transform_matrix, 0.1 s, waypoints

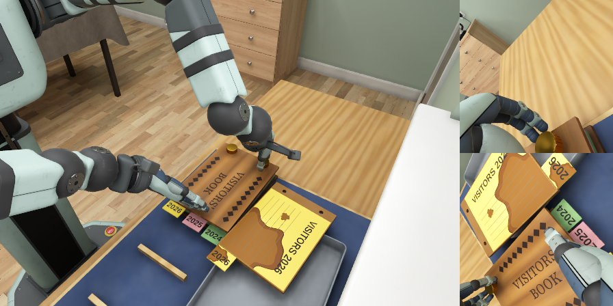R 432 179 145, 21 98 -3, 33 -10 -94, 25, tips 46 87 62, 22 121 81, 4 128 86, -14 119 85. L 490 339 70, 0 0 -100, 30 -96 0, 31, tips 13 -18 104, 20 -62 106, 5 -61 105, -8 -34 51. Base. Camera 717 -154 595, -40 61 -68, 84 55 1
right matrix: 0.921 0.326 0.212 0.432 -0.189 -0.102 0.977 0.179 0.340 -0.940 -0.032 0.145; gripper: 0.025; thumb: 0.046 0.087 0.062; index: 0.022 0.121 0.081; middle: 0.004 0.128 0.086; ring: -0.014 0.119 0.085
left matrix: 0.955 0.296 -0.001 0.490 0.296 -0.955 0.001 0.339 -0.001 -0.001 -1.000 0.070; gripper: 0.031; thumb: 0.013 -0.018 0.104; index: 0.020 -0.062 0.106; middle: 0.005 -0.061 0.105; ring: -0.008 -0.034 0.051
base: 0.000 0.000 0.000

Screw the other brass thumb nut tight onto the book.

right matrix: 0.924 0.320 0.209 0.431 -0.186 -0.102 0.977 0.179 0.334 -0.942 -0.034 0.141; gripper: 0.028; thumb: 0.046 0.087 0.063; index: 0.022 0.122 0.080; middle: 0.000 0.133 0.079; ring: -0.015 0.121 0.082
left matrix: 0.834 0.552 -0.007 0.491 0.552 -0.834 0.002 0.339 -0.005 -0.005 -1.000 0.069; ring: -0.008 -0.033 0.054
